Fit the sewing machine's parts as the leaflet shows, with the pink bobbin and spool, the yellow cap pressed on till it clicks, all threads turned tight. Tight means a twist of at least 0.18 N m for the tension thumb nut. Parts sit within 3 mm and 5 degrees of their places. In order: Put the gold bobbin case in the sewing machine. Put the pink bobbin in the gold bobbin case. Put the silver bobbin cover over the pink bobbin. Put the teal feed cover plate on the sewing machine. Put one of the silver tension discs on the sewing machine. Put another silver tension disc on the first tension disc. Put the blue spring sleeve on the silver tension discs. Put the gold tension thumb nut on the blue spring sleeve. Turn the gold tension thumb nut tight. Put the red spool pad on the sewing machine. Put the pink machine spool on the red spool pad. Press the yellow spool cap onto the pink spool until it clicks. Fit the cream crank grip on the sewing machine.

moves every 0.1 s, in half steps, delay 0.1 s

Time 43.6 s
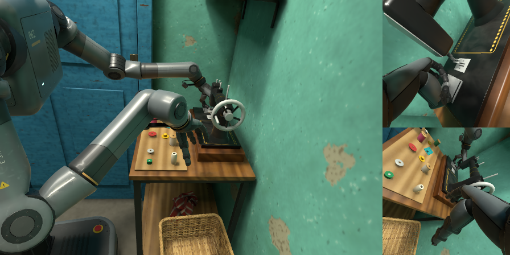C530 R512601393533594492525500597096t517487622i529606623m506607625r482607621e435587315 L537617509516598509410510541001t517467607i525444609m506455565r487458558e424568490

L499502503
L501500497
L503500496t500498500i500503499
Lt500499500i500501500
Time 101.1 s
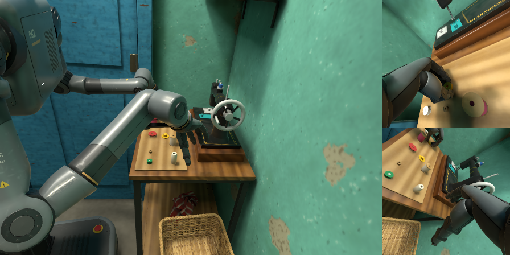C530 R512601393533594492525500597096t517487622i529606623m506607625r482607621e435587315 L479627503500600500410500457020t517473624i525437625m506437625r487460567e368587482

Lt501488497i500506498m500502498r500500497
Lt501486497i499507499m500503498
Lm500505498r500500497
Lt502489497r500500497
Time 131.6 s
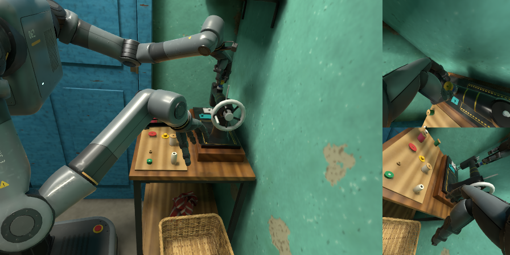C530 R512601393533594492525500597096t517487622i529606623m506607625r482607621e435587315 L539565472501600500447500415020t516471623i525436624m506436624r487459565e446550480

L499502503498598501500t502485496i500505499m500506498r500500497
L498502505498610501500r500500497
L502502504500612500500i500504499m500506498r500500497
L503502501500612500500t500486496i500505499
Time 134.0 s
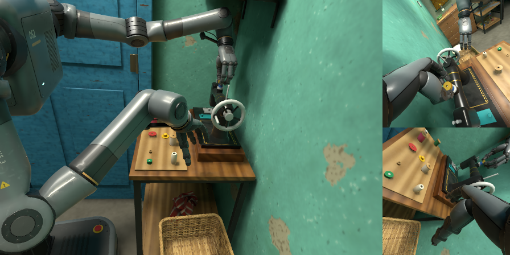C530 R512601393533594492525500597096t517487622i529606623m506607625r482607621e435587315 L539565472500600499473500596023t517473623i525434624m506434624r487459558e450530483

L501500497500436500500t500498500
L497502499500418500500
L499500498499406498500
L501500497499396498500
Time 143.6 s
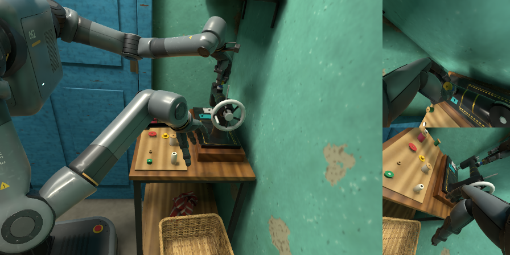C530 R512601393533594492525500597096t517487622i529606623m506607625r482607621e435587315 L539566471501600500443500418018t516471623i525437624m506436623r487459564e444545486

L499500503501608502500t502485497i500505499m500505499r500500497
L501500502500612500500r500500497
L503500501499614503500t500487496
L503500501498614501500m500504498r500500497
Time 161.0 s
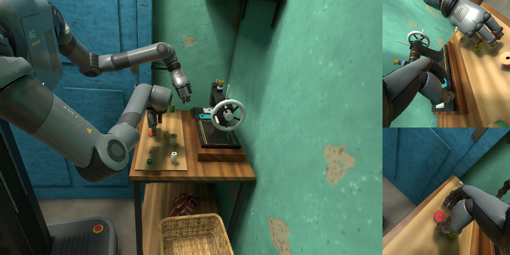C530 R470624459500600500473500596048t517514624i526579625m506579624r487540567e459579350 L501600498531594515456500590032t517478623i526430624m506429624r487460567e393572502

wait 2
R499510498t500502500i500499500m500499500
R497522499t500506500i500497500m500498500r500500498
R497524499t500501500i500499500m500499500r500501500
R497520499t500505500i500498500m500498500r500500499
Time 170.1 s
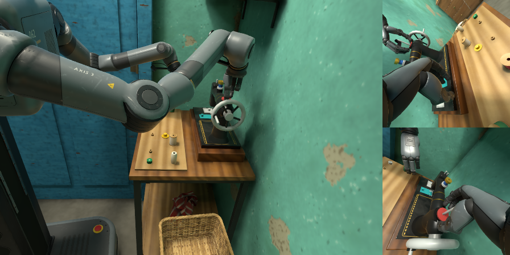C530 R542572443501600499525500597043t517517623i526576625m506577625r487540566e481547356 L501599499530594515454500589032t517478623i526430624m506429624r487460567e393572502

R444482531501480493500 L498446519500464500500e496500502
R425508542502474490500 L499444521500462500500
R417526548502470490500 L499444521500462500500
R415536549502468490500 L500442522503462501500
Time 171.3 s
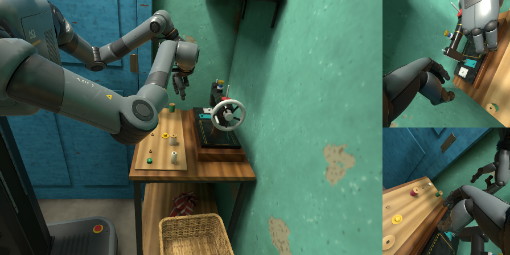C530 R496586470518598511466496594042t517517623i526576625m506576625r487540566e474558360 L499565512510594532405500530032t517478623i526430624m506429624r487460567e398566506

R429564541503468492500 L499494503
R427564541503468492500
R429564541504470489500
R430564540504470489500
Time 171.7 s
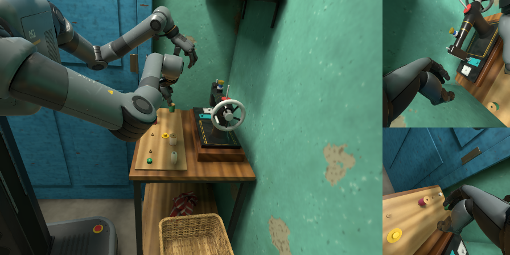C530 R480600479522596518444497583042t517517623i526576625m506576625r487540566e472559365 L499562513509594533403500525032t517478623i526430624m506429624r487460567e398565506

R439562535503472492500
R460554523502482495500
R481546511
R495528503
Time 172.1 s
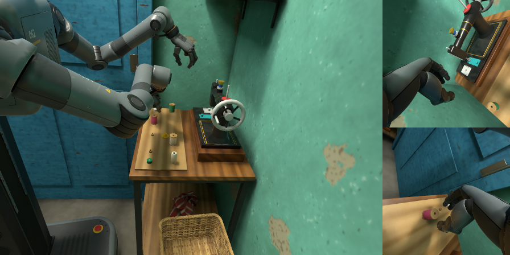C530 R467614487524594524429500570042t517517623i526576625m506576625r487540566e466563372 L499562513509594533403500525032t517478623i526430624m506429624r487460567e398565506

R501510497500500500500
hold
hold
hold
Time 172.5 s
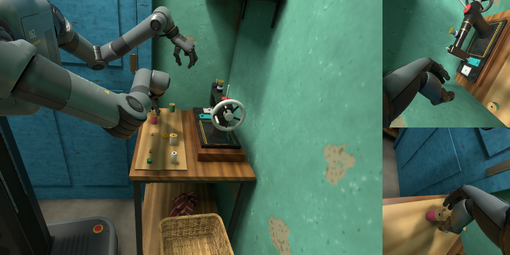C530 R467616487524594524429500570042t517517623i526576625m506576625r487540566e465563372 L499562513509594533403500525032t517478623i526430624m506429624r487460567e398565506

hold
R500500500
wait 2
R498514501t500502500i500498500m500498500
R497530499t500503500
R497536499t500507499i500496499m500496499r500500498
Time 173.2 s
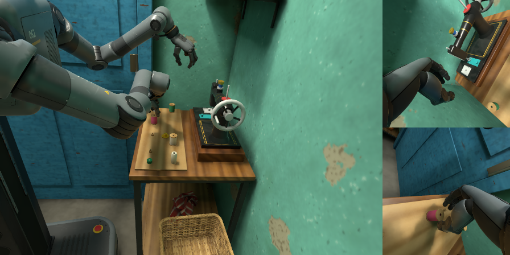C530 R467620486524594524429500570039t517519623i526574625m506574625r487540566e464564373 L499562513509594533403500525032t517478623i526430624m506429624r487460567e398565506

R498530501t500501500i500499500m500499500r500500501
R500518500t500504500i500497500m500497500r500500499
Rt500498500i500501500m500501500r500500501
Ri500501500
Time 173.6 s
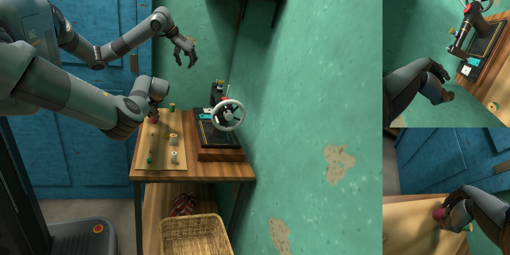C530 R467624487524594524429500570034t517522623i526572624m506572624r487540566e463565373 L499562513509594533403500525032t517478623i526430624m506429624r487460567e398565506

Rt500501500i500498500m500497500
Rt500504500i500496500
Rm500495500
Rt500504500i500496500m500495500
Ri500496500m500495500
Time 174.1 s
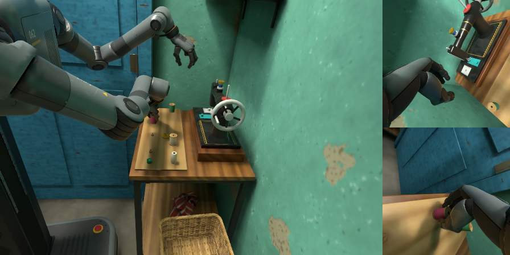C530 R467624487524594524429500570029t517524623i526569624m506569624r487540566e463565373 L499562513509594533403500525032t517478623i526430624m506429624r487460567e398565506

Rt500498500i500501500m500495500
Rt500501500i500499500m500500499
Rt500506499i500498499m500499499r500500499
Rt500509498i500496499r500500497
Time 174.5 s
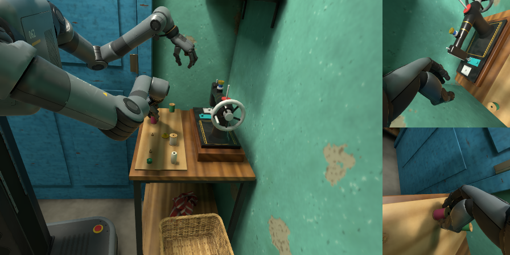C530 R467624487524594524429500570027t517523623i525568625m506566624r487540566e463565373 L499562513509594533403500525032t517478623i526430624m506429624r487460567e398565506

Rt500506499i500498500
Rt501506499i500497499m500497499r500500497
Rr500500497
Rt501507499i500495499m500496499r500500497
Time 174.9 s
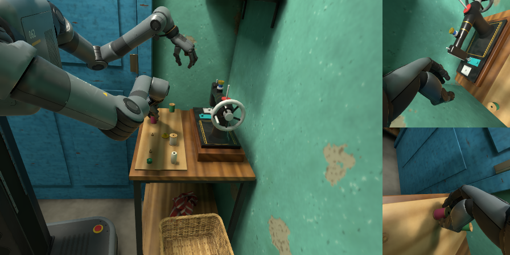C530 R467624487524594524429500570025t517525623i525568624m506567624r487540563e463565373 L499562513509594533403500525032t517478623i526430624m506429624r487460567e398565506

Rr500500497
R500492500r500500497
R500484500t501508498
R502474499r500501498
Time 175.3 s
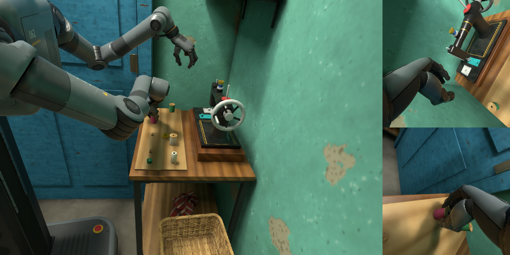C530 R467623487524594524429500570025t517525623i525567624m506566624r487540560e463565373 L499562513509594533403500525032t517478623i526430624m506429624r487460567e398565506

R508464494
R527452483500502500500m500496499r500501499
R547442473500506500500r500501499
R561436465500508500500t501509499r500501499
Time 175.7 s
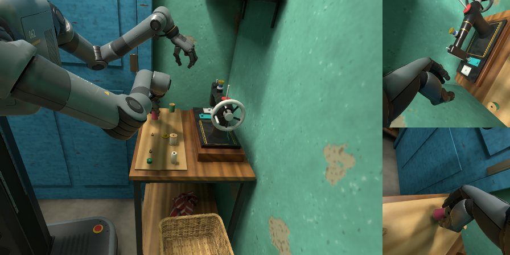C530 R471614484524594524430500571025t517525623i525568625m506566625r487541558e468562369 L499562513509594533403501525032t517478623i526430624m506429624r487460567e398565506

R567434459500510500500r500501499
R569434458500510500500t501510498i500495499r500501499
R569434458500510500500m500495498
R570434460500508500500
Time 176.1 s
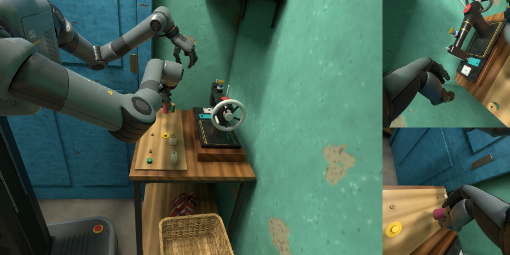C530 R485600476526594523435500576024t517526624i525568625m506566625r486543556e474558361 L499562513509594533403500525032t517478623i526430624m506429624r487460567e398565506

R568434461500508500500
R570432460500510500500
R569434458500510500500
R567434459500510500500
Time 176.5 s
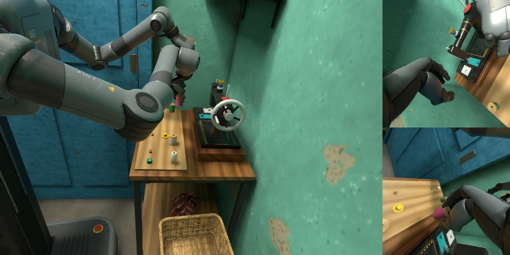C530 R501586467528594521440500580024t517526623i525568625m506566624r486543556e479552355 L499562513509594533403500525032t517478623i526430624m506429624r487460567e398565506

R567434459498510501500
R570432460498510501500
R568434461500508500500e517458485
R567434459500508500500e517454485
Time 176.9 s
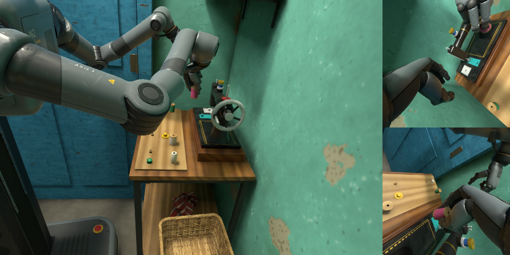C530 R515572459529594518446500584024t517526623i525568625m506566624r486543556e483544352 L499562513509594533403500525032t517478623i526430624m506429624r487460567e398565506

R569432458500510500500e514458491
R567432459500510500500e512458497
R565434460500510500500
R562438464500508500500
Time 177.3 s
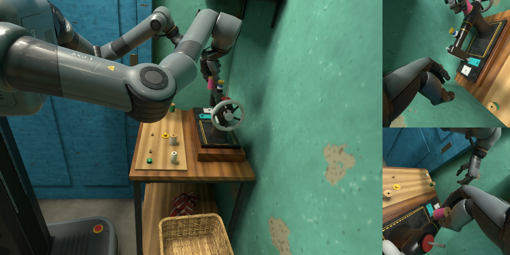C530 R530557450530594517452500588024t517526623i525568625m506566624r486543556e485534351 L499562513509594533403500525032t517478623i526430624m506429624r487460567e398565506

R555448467500508500500
R540476477
R522504485499504498500
R508514494
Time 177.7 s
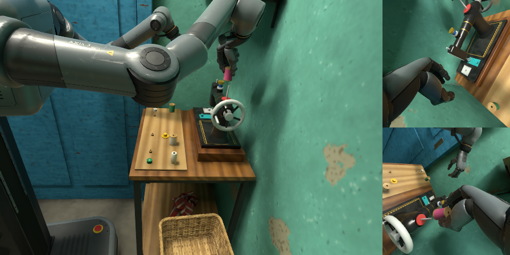C530 R541549444530594515456499590024t517526623i525568625m506566624r486543556e486530351 L499562513509594533403500525032t517478623i526430624m506429624r487460567e398565506

hold
hold
hold
hold
R500500500
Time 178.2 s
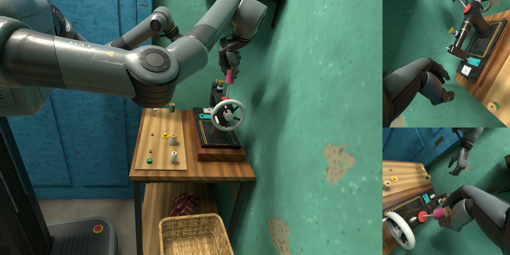C530 R542551444531594515457500590024t517526623i525568625m506566624r486543556e486530351 L499562513509594533403500525032t517478623i526430624m506429624r487460567e398565506

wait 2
R501506497499500503500
R499512494496500506500
R500514496
R501512497
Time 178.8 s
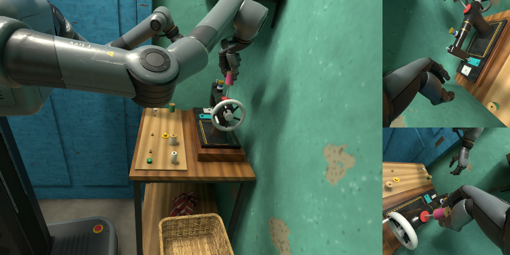C530 R541553443529595513457500590024t517526623i525568625m506566624r486543556e486530352 L499562513509594533403500525032t517478623i526430624m506429624r487460567e398565506

hold
R500502500
hold
hold
R500514500
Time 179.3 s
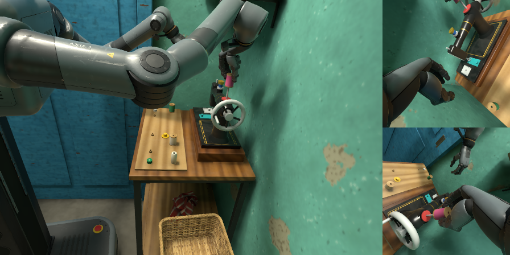C530 R542554443529595513457500590024t517526623i525568625m506566624r486543556e486531352 L499562513509594533403500525032t517478623i526430624m506429624r487460567e398565506

R499530498
R499540498
R500540500
R500538500
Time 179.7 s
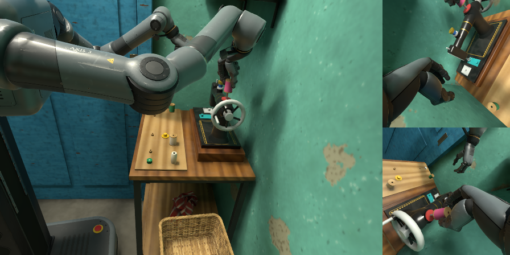C530 R542561443529595513457500590024t517526623i525568625m506566624r486543556e485535351 L499562513509594533403500525032t517478623i526430624m506429624r487460567e398565506

R500534500t500507498i500496499m500497499
R500520500t500502500i500499500m500499500
Rt500499500i500501500m500501500
Rt500499500i500501500m500501500
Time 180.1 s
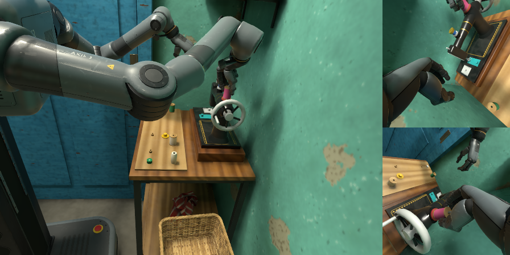C530 R542566443529595513457500590026t517525624i525568625m506567625r486543556e485537351 L499562513509594533403500525032t517478623i526430624m506429624r487460567e398565506

Rt500498500i500502500m500502500
Rt500498500i500503500m500503500
Rt500496500i500504500m500506500r500499502
Rt500497500r500499505
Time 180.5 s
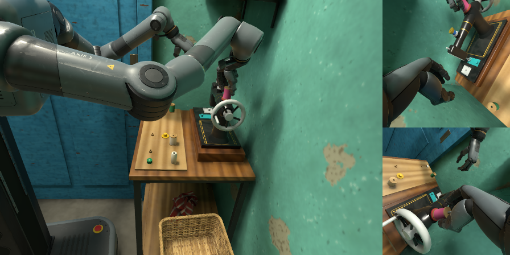C530 R542566443529595513457500590032t517522624i526571625m506570625r486543556e485537351 L499562513509594533403500525032t517478623i526430624m506429624r487460567e398565506

Rr500497506
Rr500498507
Rr500499505
Rr500500504
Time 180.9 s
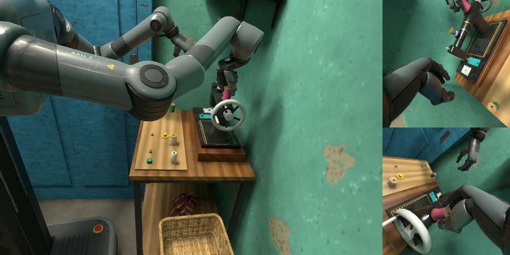C530 R542566443529595513457500590036t517520624i526573625m506573625r487540564e485537351 L499562513509594533403500525032t517478623i526430624m506429624r487460567e398565506

hold
hold
R488478499t500501500i500499500m500498500
R472462498499502503500t500505499i500497499m500498499
R442480499498506505500t500502500i500497500m500498500
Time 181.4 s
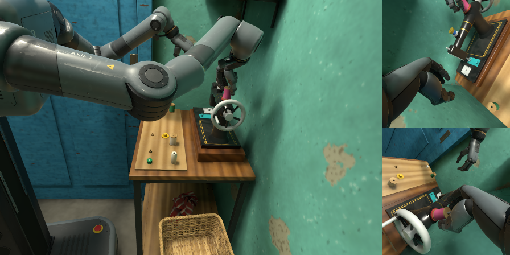C530 R540563443528595513457500590035t517521624i526573625m506573625r487540566e485536349 L500562513509594533403500525032t517478623i526430624m506429624r487460567e398565506

R417514502497510508500i500499500m500499500e495528458
R412546511497512512500t500504500i500498500m500498500r500500499
R423568519498514514500t500499500i500499500m500499500r500500501
R431582526498514514500t500504500i500498500m500498500r500500499
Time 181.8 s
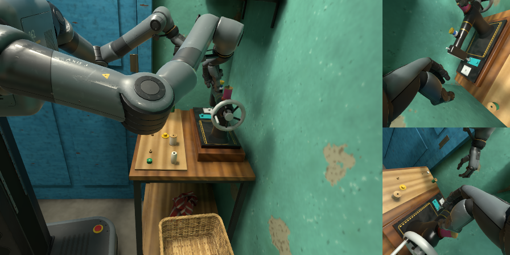C530 R523568444523597509464500593030t517524623i526570624m506571624r487540566e483544342 L499562513509594533403500525032t517478623i526430624m506429624r487460567e399565507

R436584528497514512500t500500501i500499500r500500501
R435584526497512512500t500503500r500501500
R435584526497512512500t500499500r500500501
R437584526498512510500
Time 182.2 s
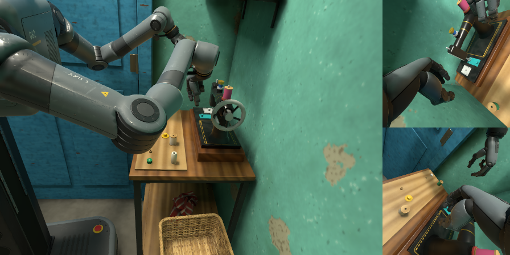C530 R510584449515599505473499596027t517525624i526569624m506569624r487540566e480552342 L499562513509594533403500525032t517478623i526430624m506429624r487460567e399565507

R437586526498512510500
R437586526497512512500
R437586526497514512500
R439584525498512510500
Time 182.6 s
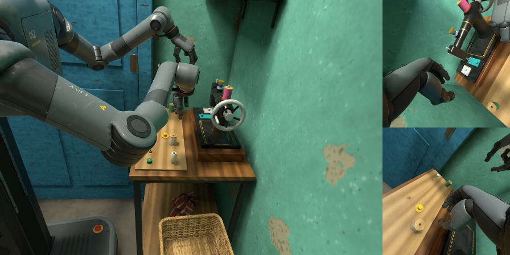C530 R494604455506600502483499599028t517524624i526569624m506569624r487540567e473564346 L499562513509594533403500525032t517478623i526430624m506429624r487460567e399565507

R444578522500510509500
R465568514499508507500
R483556506
R495530503
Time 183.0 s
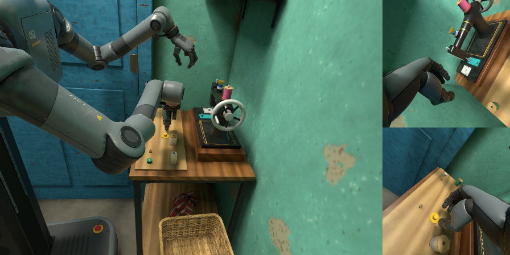C530 R484620458500600500490500600028t517524624i526569624m506569624r487540567e467571348 L499562513509594533403500525032t517478623i526430624m506429624r487460567e399565507

R499510498
hold
hold
hold
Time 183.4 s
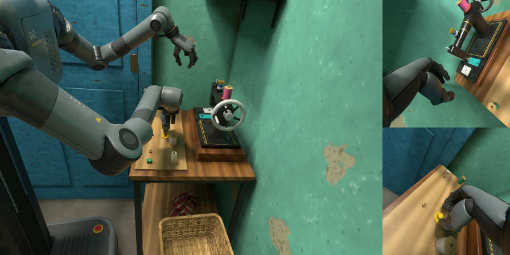C530 R484623458500600500490500600028t517524624i526569624m506569624r487540567e467571348 L499562513509594533403500525032t517478623i526430624m506429624r487460567e399565507

hold
R500500500
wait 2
R500510500t500502500
R500522500t500506499i500498500m500498499r500500498
R500526500t500501500i500500501m500499500r500500499
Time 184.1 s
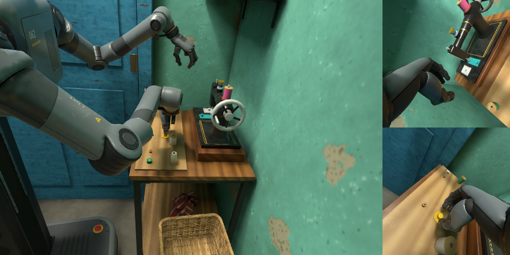C530 R484624458500600500490500600027t517525624i526569624m506569624r487540567e466572349 L499562513509594533403500525032t517478623i526430624m506429624r487460567e399565507

R500520500t500504500i500498500m500498500
R500512500t500499501r500500501
Rt500502500i500497499
Rt500499500i500499500
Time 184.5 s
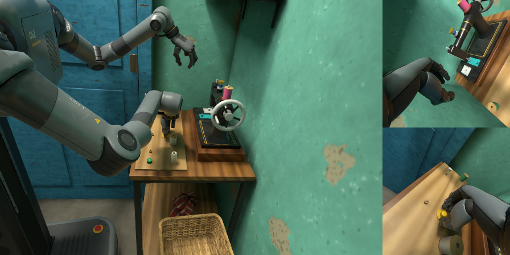C530 R484628458500600500490500600022t517528624i525567625m506567624r487540566e466573349 L499562513509594533403500525032t517478623i526430624m506429624r487460567e399565507

Rt500503500i500498500m500498500
Rt500505500i500496500m500496500
Rm500496500
Rt500505500i500496500m500496500
Rt500504500i500496500m500496500
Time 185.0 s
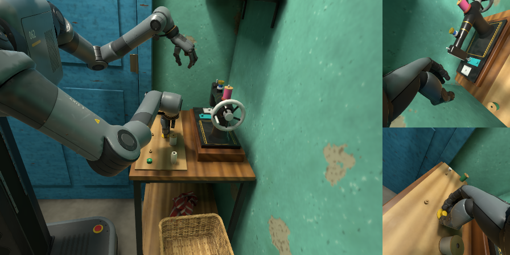C530 R484628458500600500490500600014t517532624i525562624m506563624r487540567e466573349 L499562513509594533403500525032t517478623i526430624m506429624r487460567e399565507

Rt500504500i500496500m500496500
Rt500500499i500501500m500495500
Rt500499500i500501500m500495500
Rm500495500
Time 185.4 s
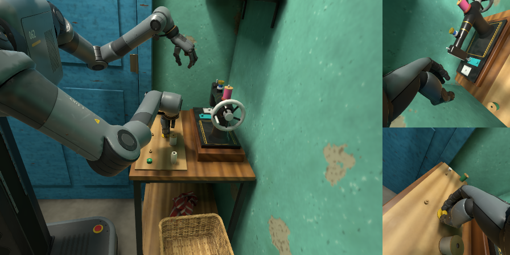C530 R484628458500600500490500600009t517534624i525561625m506558625r487540567e466573349 L499562513509594533403500525032t517478623i526430624m506429624r487460567e399565507

Rt500502500i500499500m500500499
Rt501507498i500497499m500500499r500500499
Rr500500497
hold
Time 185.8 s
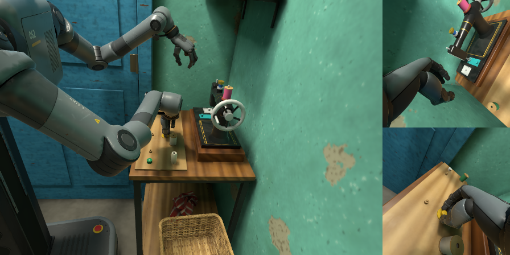C530 R484628458500600500490500600008t517535623i525561625m506557624r487540566e466573349 L499562513509594533403500525032t517478623i526430624m506429624r487460567e399565507

Ri500496499m500498499r500500497
Rt500506498r500500497
Rr500500497
Rr500500497
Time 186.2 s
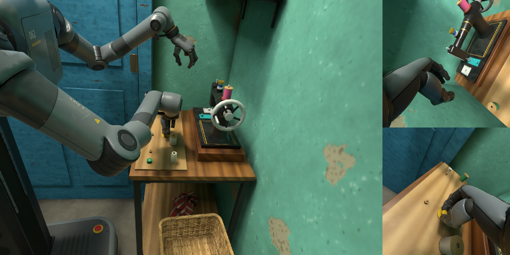C530 R484628458500600500490500600007t517535623i525561625m506557624r487540562e466573349 L499562513509594533403500525032t517478623i526430624m506429624r487460567e399565507

R500498500r500500497
R500492500
R500484500m500497499r500501498
R499472498t501506498i500495498r500501498
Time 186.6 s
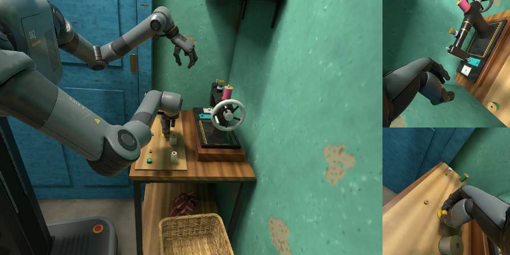C530 R484627458500600500490500600007t516536623i525561625m506557624r487540559e466572349 L499562513509594533403500525032t517478623i526430624m506429624r487460567e399565507

R502460499t501507498
R510444498500502500500i500495499r500501499
R519432493500504500500
R537422489500508500500r500501499
